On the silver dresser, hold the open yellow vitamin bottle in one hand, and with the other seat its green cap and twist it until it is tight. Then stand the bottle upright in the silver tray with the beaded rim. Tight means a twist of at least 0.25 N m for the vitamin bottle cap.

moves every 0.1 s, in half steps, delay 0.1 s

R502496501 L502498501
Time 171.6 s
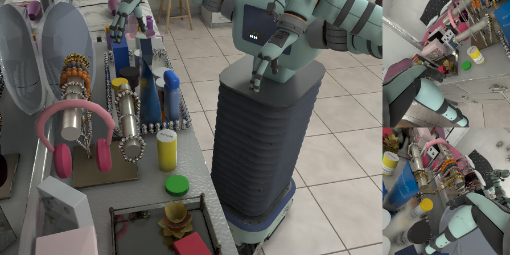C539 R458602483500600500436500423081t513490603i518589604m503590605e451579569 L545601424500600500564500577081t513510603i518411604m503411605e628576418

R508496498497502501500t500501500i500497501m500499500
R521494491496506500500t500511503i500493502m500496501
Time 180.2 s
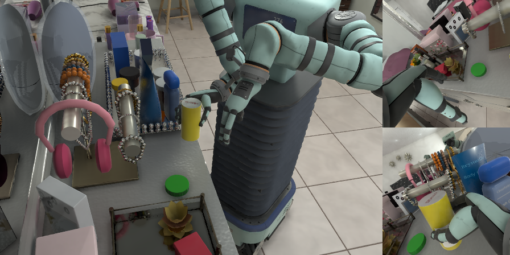C539 R503635429476537410403500526043t513512604i517566605m503568605e507566496 L524621400501600501549499587077t513505605i518415606m503415605e610590414

R545482551498490499500e505482507 L426562472497488501500
R536484541498492499500e502488505 L424564480499488502500
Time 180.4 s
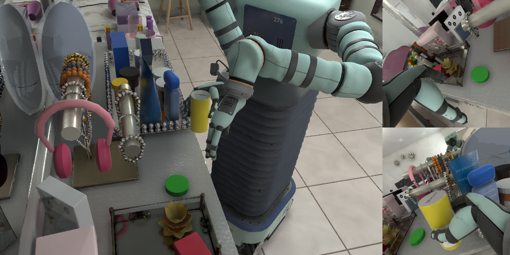C539 R509632434480537409402500522043t513512604i517566605m503568605e508562498 L516628396501600501545499589078t513506604i518415606m503415605e602594415

R527488529500494500500 L424564489498490503500
R517492519500496500500 L428558494496490502500
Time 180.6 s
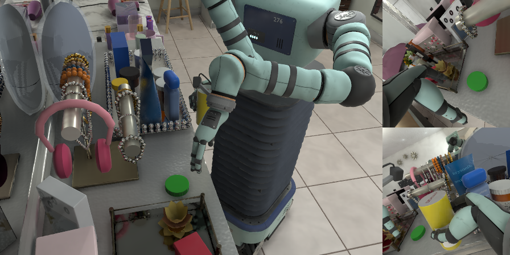C539 R513631438482537409402500519043t513512604i517566605m503568605e508560498 L507636393501600502541498591078t513506604i518415606m503415605e594599417

R507496508500498500500 L440550496497492501500
L453538498497494501500
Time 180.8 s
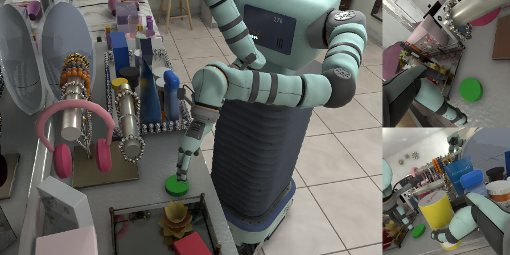C539 R514631439484537409402500518043t513512604i517566605m503568605e509559499 L500643392501600501538499593078t513506604i518415606m503415605e585602420

L468524500498496503500
L481512501498498503500
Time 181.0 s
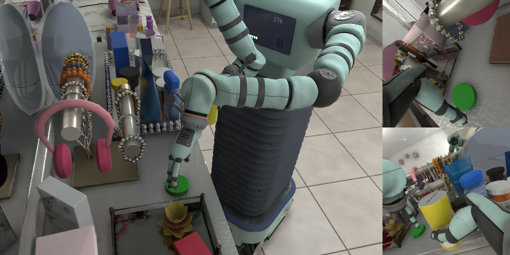C539 R514631439484537409402500518043t513512604i517566605m503568605e509559499 L495647392501600501536499593078t513506604i518415606m503415605e579604423

R502496504
Rt502536489m501485496
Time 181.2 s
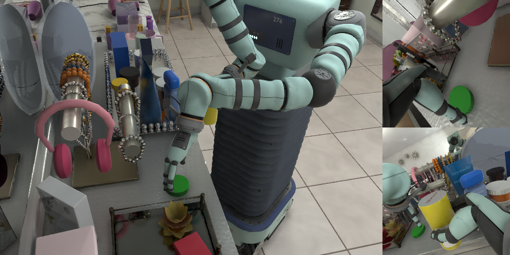C539 R514631439484537409402500518043t513512604i517566605m503568605e509559499 L493648392500600500535500594078t513506604i518415606m503415605e577605425

L500496504
hold
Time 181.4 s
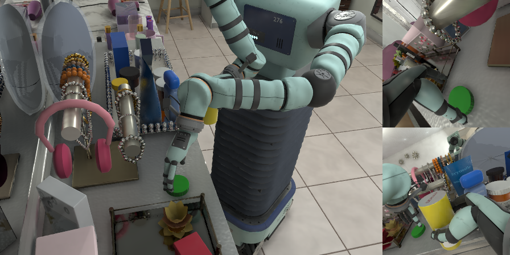C539 R514631440484537409402500518043t513512604i517565605m503568605e509559499 L493648392500600500535500594078t513506604i518415606m503415605e577605425

L501500503t500498500i500502500m500502500
L501510503i500502500
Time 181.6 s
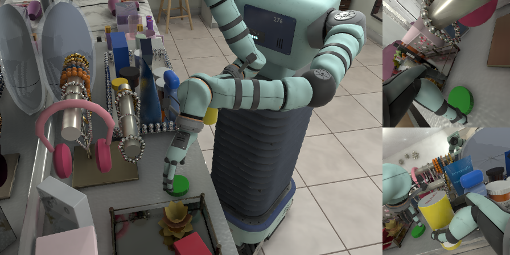C539 R514631440484537409402500518042t512512604i517565605m503568605e509559499 L493648392500600500535500594078t513506604i518415606m503415605e576605425

L502522504i500501499
L502530504i500499499
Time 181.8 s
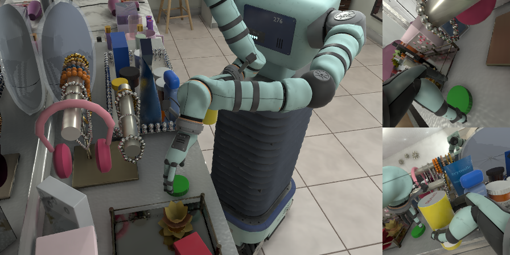C539 R514631440484537409402500518042t512512604i517565605m503568605e509559499 L493650392500600500535500594073t513504604i518420607m504417605e576606425

L502532504i500497498
L502524504i500497498
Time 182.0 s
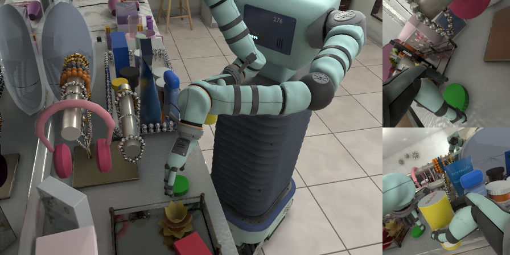C539 R514631440484537409402500518043t512512604i517565605m503568605e509559499 L493654392500600500535500594072t513504604i518421607m504417605e577608425

L501514503t500495501i500495499m500501500
Lt500500501i500493498
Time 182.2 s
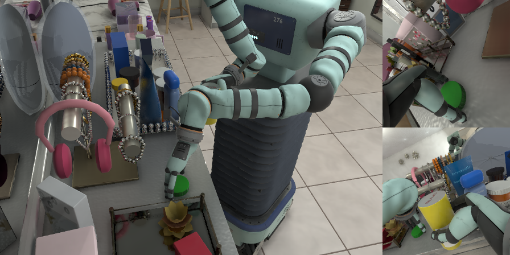C539 R514631439484537409402500518043t512511604i517565605m503568605e509559499 L493657392500600500535500594072t513504604i517421607m504417605e577610425

Lt500501500i500497498
Lt500500499m500502500
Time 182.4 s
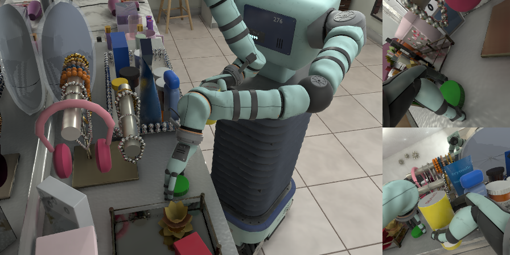C539 R514631440484537409402500518043t512511604i517565605m503568605e509559499 L493658392500600500535500594072t513503605i517417606m504418605e577610426

Lt500498499i500500499m500505500
Lt500497500i500498499
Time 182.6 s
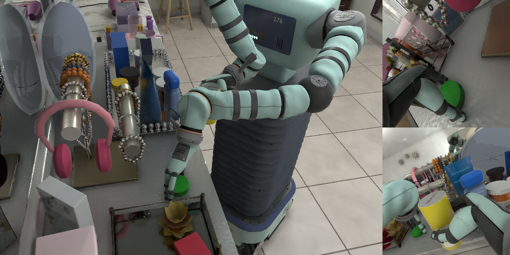C539 R514631440484537409402500518043t512511604i517565605m503568605e509559499 L493657392500600500535500594070t513502605i517420607m504419605e577610426

Lt500495500i500497498m500505500
Lt500495500i501493498m500505500
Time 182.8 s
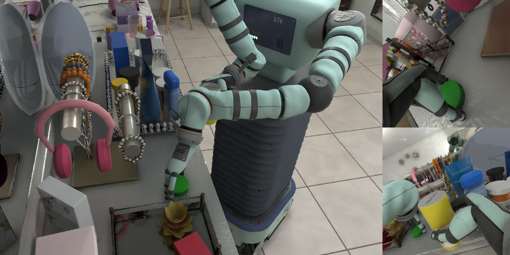C539 R514631440484537409402500518043t512511604i517565605m503568605e509559499 L493657392500600500535500594067t513501605i517421607m504422605e577610426

Li501492498m500505500
Lt500496500m500505500
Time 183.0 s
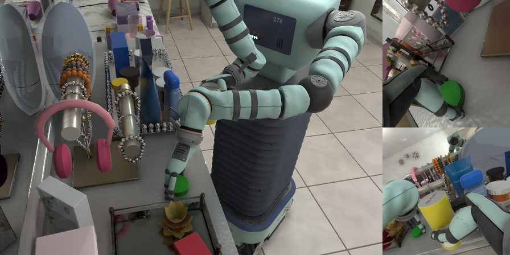C539 R514631440484537409402500518043t512511604i517565605m503568605e509559499 L493657392500600500535500594062t513497605i517419607m504425605e577610426

Lt500495500m500505500
Lm500505500
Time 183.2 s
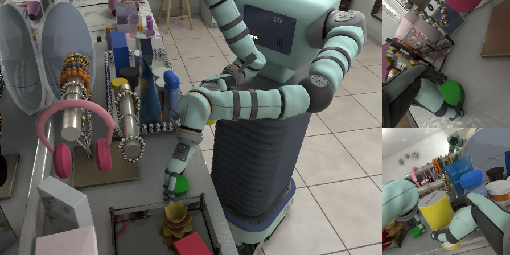C539 R514631440484537409402500518043t512511604i517565605m503568605e509559499 L493657392500600500535500594063t513496605i518414605m504427605e577610426

Lt500489500i499506502m500503500
Lt501476497i499516503m500508498
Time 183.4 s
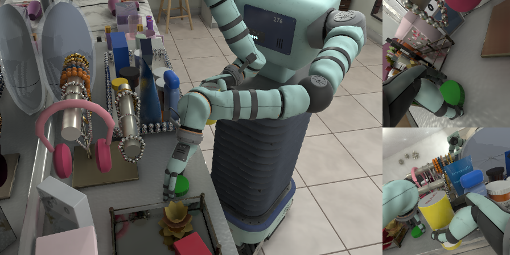C539 R514631440484537409402500518043t512511604i517565605m503568605e509559499 L493657392500600500535500594062t513495604i518413605m504428606e577610426

Lt502464492i499524503m500513497
Lt501468493i499520502m500515497
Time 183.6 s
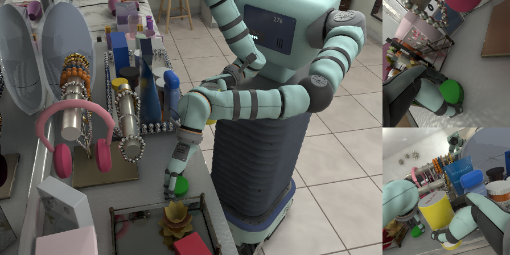C539 R514631440484537409402500518043t512511604i517565605m503568605e509559499 L493657392500600500535500594053t514490605i517423607m503425605e577610426

Lt501468491i500518499m501522495
hold
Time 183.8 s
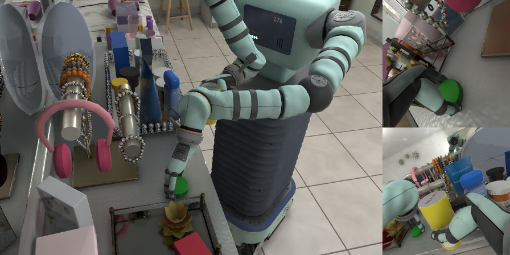C539 R514631440484537409402500518043t512511604i517565605m503568605e509559499 L493657392500600500535500594051t514489605i517425608m502425605e577610426

hold
Li499513499
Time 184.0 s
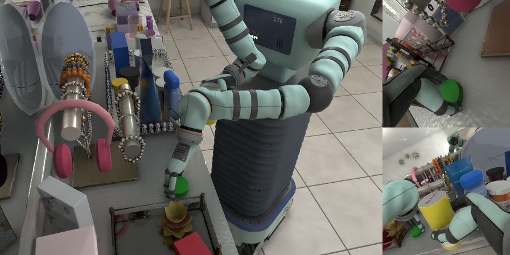C539 R514631440484537409402500518043t512511604i517565605m503568605e509559499 L493657392500600500535500594050t514490605i518427607m503426605e577610426

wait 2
L502496504
L503494506
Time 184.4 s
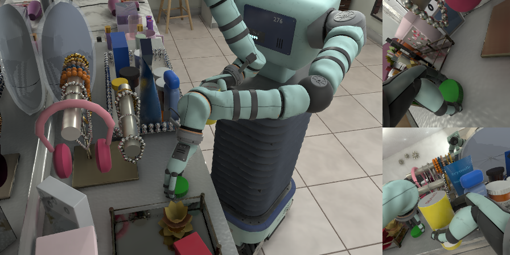C539 R514631440484537409402500518043t512511604i517565605m503568605e509559499 L493657392500600500535500594050t514489605i518427607m503426605e577610426

hold
hold
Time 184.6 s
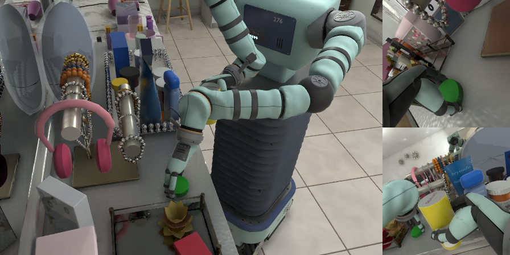C539 R514631440484537409402500518043t512511604i517565605m503568605e509559499 L494657392500600500535500594050t514489605i518427607m503426605e577610425

L501482503500498500500
R499496502502500501500 L501464503t499467491m502521496
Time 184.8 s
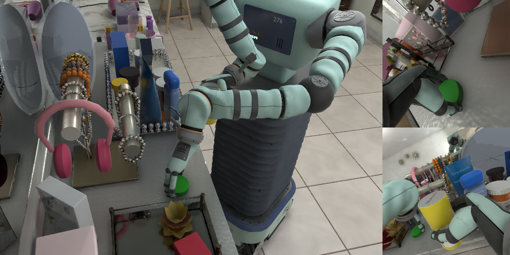C539 R514631440484537409402500518043t512511604i517565605m503568605e509559499 L494657392500600500535500594050t514489605i518427607m503426605e577610425

R499496502503500499500 L506448510500498500500
R500498500503500499500t504536489 L510436522500496500500
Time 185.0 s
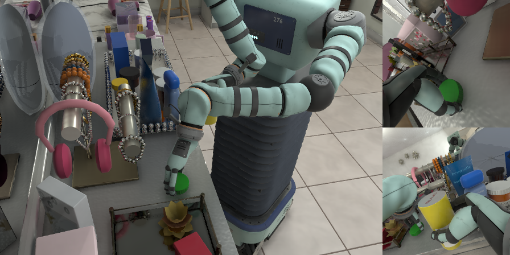C539 R514631439483538409402499518043t512511604i517565605m503568605e509559499 L494654392500600500535500594050t514489605i518427607m503426605e577609425

R500498500504500500500 L517426539500494500500
L523422552501494498500
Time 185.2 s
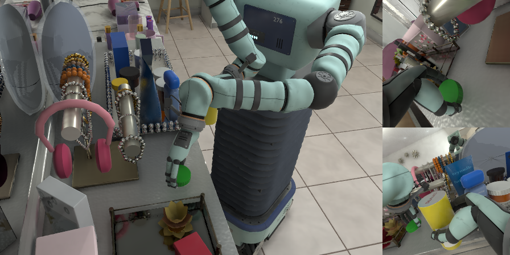C539 R514631439484539409402500518043t513511604i517565605m503568605e509559499 L495647394499600500533500594050t513489605i518427607m503426605e578606424

R501496503503500499500 L526418559501494498500
R499496502 L525418560500492500500
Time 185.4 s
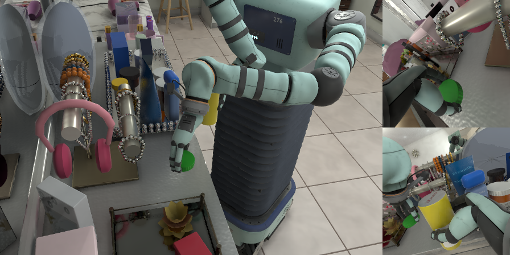C539 R514631439484540410402499518042t513511605i517565605m503567605e508559499 L497639400499600500531500595050t512489605i518427607m504426605e580602423

R499496502502500501500 L525418560501492498500e504444498
R499498502502500501500 L525420560501494498500e502438501
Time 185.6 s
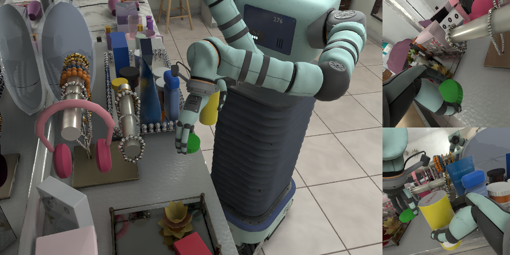C539 R514631439484541410402499518042t513511605i517565605m503567605e508559499 L500630406499600500528501596050t512489605i518427607m504426605e581597422

L526420563501494498500e504434505
R501496503 L529422567500492500500
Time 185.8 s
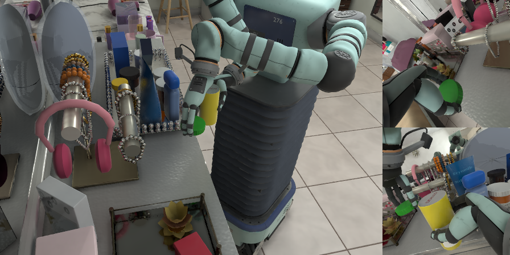C539 R514631439484542411402499518043t513511605i517565605m503567605e508559499 L503622412499600500526500597050t512489605i518427607m504426605e582590421

L534442574503492506500
L538466579505492512500t502468491i498514499
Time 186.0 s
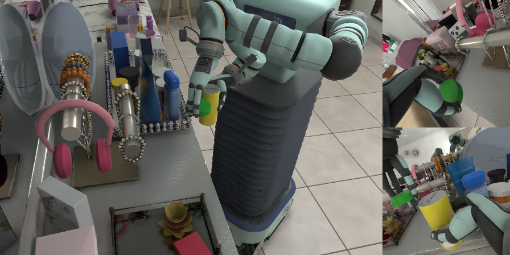C539 R514631439484542411402499518043t513511605i517565605m503567605e508559499 L506613419499600500523501597050t512489605i518427607m504426605e583582422

L536488574504494514500
L531500563505494512500
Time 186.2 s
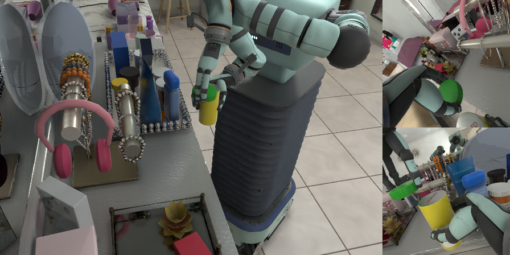C539 R514631439484542411402499518043t513511605i517565605m503567605e508559499 L510610428494600501521501598050t512489605i518427607m504426605e586576422

L522504547504496509500e507494499
L513502530503498506500
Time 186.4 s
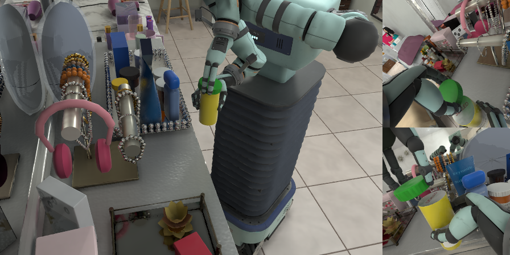C539 R514631439484542411402499518043t513511605i517565605m503567605e508559499 L513610435488599501519501598050t512489605i518427607m504426605e588573422

L506500517
L502498508
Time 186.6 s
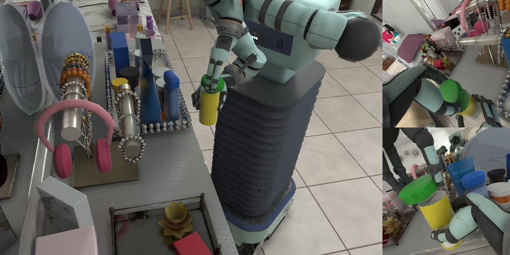C539 R514631439484542411402499518043t513511605i517565605m503567605e508559499 L515610438485599502518500598050t512489605i518427607m504426605e589573422

hold
hold
